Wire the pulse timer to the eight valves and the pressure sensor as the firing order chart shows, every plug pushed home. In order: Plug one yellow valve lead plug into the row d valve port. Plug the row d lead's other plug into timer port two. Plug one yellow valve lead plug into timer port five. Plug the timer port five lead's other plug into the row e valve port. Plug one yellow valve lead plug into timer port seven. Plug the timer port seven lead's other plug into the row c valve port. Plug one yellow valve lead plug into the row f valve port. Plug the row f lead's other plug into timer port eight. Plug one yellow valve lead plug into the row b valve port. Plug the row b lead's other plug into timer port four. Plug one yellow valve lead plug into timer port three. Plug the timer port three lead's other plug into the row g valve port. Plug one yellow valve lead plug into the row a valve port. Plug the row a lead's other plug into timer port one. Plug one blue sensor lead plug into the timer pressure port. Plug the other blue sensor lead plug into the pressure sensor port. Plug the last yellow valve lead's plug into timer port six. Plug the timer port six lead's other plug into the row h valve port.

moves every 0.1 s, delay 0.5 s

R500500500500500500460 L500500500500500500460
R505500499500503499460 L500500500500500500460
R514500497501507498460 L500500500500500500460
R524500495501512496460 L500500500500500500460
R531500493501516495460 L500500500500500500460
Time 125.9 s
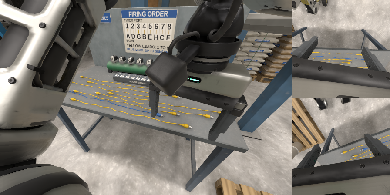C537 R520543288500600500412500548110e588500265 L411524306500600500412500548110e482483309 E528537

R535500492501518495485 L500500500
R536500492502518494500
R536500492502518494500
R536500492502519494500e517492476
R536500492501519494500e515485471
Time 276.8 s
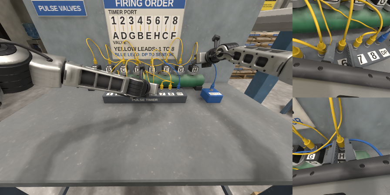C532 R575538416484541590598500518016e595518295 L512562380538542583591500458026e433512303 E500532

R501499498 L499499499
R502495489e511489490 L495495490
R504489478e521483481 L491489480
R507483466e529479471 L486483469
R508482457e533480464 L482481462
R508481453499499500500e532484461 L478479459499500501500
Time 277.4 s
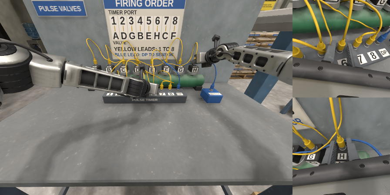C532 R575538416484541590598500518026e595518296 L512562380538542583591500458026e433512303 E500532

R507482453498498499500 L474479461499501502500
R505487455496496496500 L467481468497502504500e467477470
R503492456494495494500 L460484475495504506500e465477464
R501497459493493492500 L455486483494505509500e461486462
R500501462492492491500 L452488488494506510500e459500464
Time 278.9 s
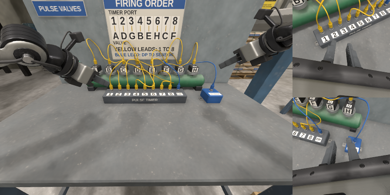C532 R580527355480567572587480544026e625510255 L456539346535568564578517440026e384505262 E500532

L499500501500500501500
hold
hold
hold
hold
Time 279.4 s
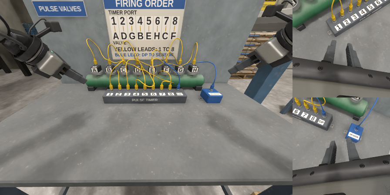C532 R581527345481574564582475552026e627511252 L443536343532576557572519434026e381508257 E500532

hold
hold
hold
hold
hold
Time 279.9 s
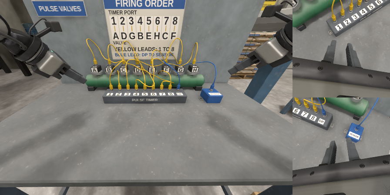C532 R581527345481574564582475552026e627511252 L443536344531576557572520434026e381508257 E500532

hold
hold
hold
hold
hold
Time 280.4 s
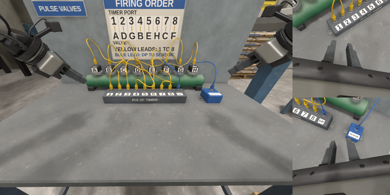C532 R581527345481574564582475552026e627511252 L443536344531576557572520434026e381508257 E500532

done
